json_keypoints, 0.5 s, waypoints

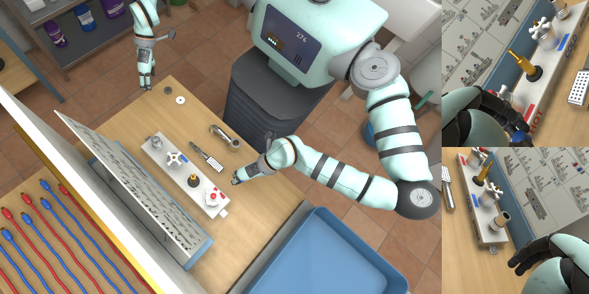R 407 -270 153, 0 0 -100, 81 59 0, 45, tips 13 10 105, 20 68 105, 5 68 105. L 407 175 100, 0 0 -100, -93 36 0, 9, tips 13 -28 104, 20 -48 105, 5 -52 105. Base. Camera 653 234 881, -32 -22 -92, -71 70 9
{"right": {"points": [406.5, -271.0, 273.3, 380.4, -289.5, 153.2, 433.0, -251.5, 153.5], "thumb": [12.5, 10.5, 104.7], "index": [19.9, 68.0, 105.2], "middle": [5.5, 68.0, 105.4]}, "left": {"points": [407.0, 174.0, 220.0, 393.2, 179.8, 100.0, 420.7, 169.3, 99.9], "thumb": [12.7, -28.0, 103.9], "index": [19.9, -47.9, 104.7], "middle": [5.0, -52.0, 104.9]}, "base": [0.0, 0.0, 0.000]}

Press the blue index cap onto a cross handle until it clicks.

{"right": {"points": [406.4, -270.9, 273.0, 380.0, -289.6, 152.9, 433.0, -251.2, 153.1], "thumb": [12.5, 10.0, 104.6], "index": [19.9, 68.5, 105.2], "middle": [4.7, 67.9, 105.4]}, "left": {"points": [464.2, 71.5, 250.6, 456.0, 77.1, 130.6, 473.0, 66.7, 130.6], "thumb": [13.7, -45.1, 97.9], "index": [18.1, -39.7, 101.7], "middle": [5.0, -41.9, 100.2]}}
